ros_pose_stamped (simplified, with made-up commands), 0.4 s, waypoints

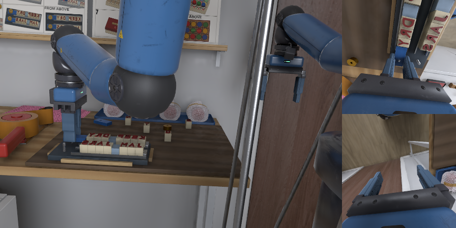R 571 -93 137, 0 0 -100, 0 100 0, 94. L 362 463 44, 1 0 -100, -100 -6 -1, 25. Base. Camera -300 190 288, 97 4 -25, 6 -100 6
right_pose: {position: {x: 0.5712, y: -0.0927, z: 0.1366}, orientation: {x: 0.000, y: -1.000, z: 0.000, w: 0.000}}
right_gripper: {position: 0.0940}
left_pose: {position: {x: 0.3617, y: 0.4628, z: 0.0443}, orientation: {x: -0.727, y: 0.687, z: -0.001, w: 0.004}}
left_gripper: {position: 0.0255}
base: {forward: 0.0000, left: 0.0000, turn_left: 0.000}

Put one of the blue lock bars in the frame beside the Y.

left_pose: {position: {x: 0.3617, y: 0.4628, z: 0.0360}, orientation: {x: -0.727, y: 0.687, z: -0.001, w: 0.005}}
left_gripper: {position: 0.0375}
base: {forward: 0.0001, left: -0.0001, turn_left: 0.000}
